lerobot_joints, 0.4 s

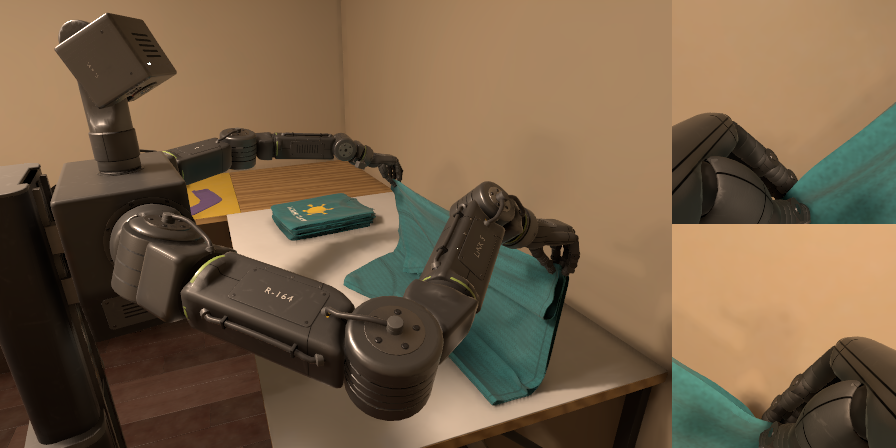R joints 69 57 -59 95 34 -61 52, 667 -336 255, 39 -8 -92, 90 -18 40, 0, tips 12 32 105, 18 44 106, 6 45 106, -11 39 103, -23 40 92. L joints 94 37 -103 51 94 -23 6, 781 288 232, 40 -8 -91, -90 18 -41, 0, tips 14 -32 105, 18 -45 106, 7 -44 106, -10 -39 102, -23 -40 92. Torso joints 731. Base. Camera 57 -748 601, 41 83 -37, 89 -46 -5
{"right_j1.pos": 68.9, "right_j2.pos": 56.8, "right_j3.pos": -59.4, "right_j4.pos": 95.3, "right_j5.pos": 34.1, "right_j6.pos": -61.2, "right_j7.pos": 52.4, "right_grip.pos": 0, "right_thumb_x.pos": 12.4, "right_thumb_y.pos": 32.1, "right_thumb_z.pos": 105.4, "right_index_x.pos": 17.6, "right_index_y.pos": 44.1, "right_index_z.pos": 106.0, "right_middle_x.pos": 5.7, "right_middle_y.pos": 45.2, "right_middle_z.pos": 106.4, "right_ring_x.pos": -11.0, "right_ring_y.pos": 38.5, "right_ring_z.pos": 102.5, "right_little_x.pos": -22.8, "right_little_y.pos": 40.2, "right_little_z.pos": 92.0, "left_j1.pos": 93.8, "left_j2.pos": 36.7, "left_j3.pos": -102.6, "left_j4.pos": 50.9, "left_j5.pos": 93.7, "left_j6.pos": -22.9, "left_j7.pos": 5.6, "left_grip.pos": 0, "left_thumb_x.pos": 13.5, "left_thumb_y.pos": -31.9, "left_thumb_z.pos": 105.3, "left_index_x.pos": 18.2, "left_index_y.pos": -45.0, "left_index_z.pos": 106.2, "left_middle_x.pos": 7.4, "left_middle_y.pos": -44.1, "left_middle_z.pos": 106.1, "left_ring_x.pos": -10.4, "left_ring_y.pos": -38.8, "left_ring_z.pos": 102.3, "left_little_x.pos": -23.2, "left_little_y.pos": -40.0, "left_little_z.pos": 91.9, "t1.pos": 731.4, "forward.pos": 0.0, "left.pos": 0.0, "turn_left.pos": 0.0}

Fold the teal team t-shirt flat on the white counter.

{"right_j1.pos": 67.0, "right_j2.pos": 61.3, "right_j3.pos": -61.4, "right_j4.pos": 103.0, "right_j5.pos": 35.2, "right_j6.pos": -63.6, "right_j7.pos": 56.6, "right_grip.pos": 0, "right_thumb_x.pos": 16.7, "right_thumb_y.pos": 67.3, "right_thumb_z.pos": 85.9, "right_index_x.pos": 15.3, "right_index_y.pos": 25.0, "right_index_z.pos": 96.7, "right_middle_x.pos": 4.3, "right_middle_y.pos": 33.1, "right_middle_z.pos": 100.0, "right_ring_x.pos": -10.9, "right_ring_y.pos": 38.8, "right_ring_z.pos": 102.1, "right_little_x.pos": -23.5, "right_little_y.pos": 40.9, "right_little_z.pos": 91.9, "left_j1.pos": 98.6, "left_j2.pos": 42.5, "left_j3.pos": -111.9, "left_j4.pos": 62.9, "left_j5.pos": 87.6, "left_j6.pos": -21.6, "left_j7.pos": 18.1, "left_grip.pos": 0, "left_thumb_x.pos": 17.5, "left_thumb_y.pos": -65.9, "left_thumb_z.pos": 87.3, "left_index_x.pos": 15.9, "left_index_y.pos": -25.8, "left_index_z.pos": 97.0, "left_middle_x.pos": 4.5, "left_middle_y.pos": -33.3, "left_middle_z.pos": 100.6, "left_ring_x.pos": -10.0, "left_ring_y.pos": -38.3, "left_ring_z.pos": 101.6, "left_little_x.pos": -22.7, "left_little_y.pos": -40.2, "left_little_z.pos": 91.8, "t1.pos": 732.6, "forward.pos": 0.0, "left.pos": 0.0, "turn_left.pos": 0.0}
